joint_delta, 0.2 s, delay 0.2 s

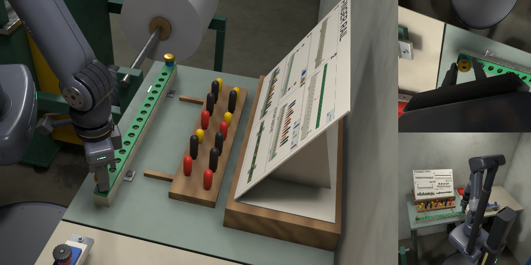R joints 35 35 116 0 28 135, 325 -183 71, 0 -1 -100, -19 98 -1, 36. Torso joints 514. Base. Camera 389 -804 745, 15 72 -67, 99 -16 4

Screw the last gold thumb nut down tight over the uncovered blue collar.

R500499501501499001499 B500500500
